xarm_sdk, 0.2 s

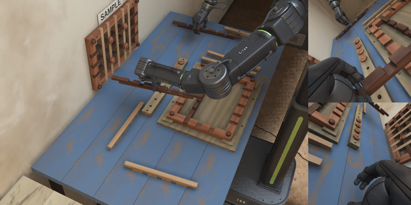R 482 -197 86, -4 -11 -99, 41 91 -11, 30, tips 12 18 104, 20 60 105, 5 61 105, -8 34 55, -18 32 50. L 489 325 106, 0 0 -100, -15 99 0, 14, tips 13 -25 104, 20 -51 105, 6 -51 106, -9 -36 47, -18 -35 42. Base. Camera 22 1309 1102, 31 -64 -71, -90 -45 1
right.set_servo_cartesian([482.1, -197.5, 85.8, -173.4, 0.5, 155.8])
right.set_gripper_position(317)
right.move_thumb(12.4, 17.9, 104.4)
right.move_index(20.3, 60.3, 105.4)
right.move_middle(4.9, 60.8, 105.1)
right.move_ring(-8.5, 34.0, 55.2)
right.move_little(-18.0, 32.4, 50.2)
left.set_servo_cartesian([489.0, 325.2, 106.1, -179.8, 0.0, -171.3])
left.set_gripper_position(143)
left.move_thumb(12.7, -24.8, 104.3)
left.move_index(20.3, -50.9, 105.5)
left.move_middle(5.7, -50.9, 105.6)
left.move_ring(-8.9, -35.9, 46.8)
left.move_little(-18.5, -35.1, 42.4)
base.move(0.0, 0.0, 0.0)

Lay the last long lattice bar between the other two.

right.set_servo_cartesian([487.3, -276.2, 84.3, -175.6, -0.2, 173.7])
right.set_gripper_position(322)
right.move_thumb(12.5, 18.3, 104.4)
right.move_middle(4.9, 61.2, 105.1)
right.move_ring(-8.6, 33.9, 55.3)
right.move_little(-17.8, 32.4, 50.3)
left.set_servo_cartesian([488.5, 323.8, 107.5, -179.9, 0.1, -171.3])
left.set_gripper_position(0)
left.move_thumb(14.7, -37.8, 100.3)
left.move_index(19.1, -44.6, 103.6)
left.move_middle(5.3, -44.4, 103.4)
left.move_ring(-9.1, -36.1, 46.5)
left.move_little(-18.2, -35.1, 42.4)
base.move(0.0, -0.2, 0.0)
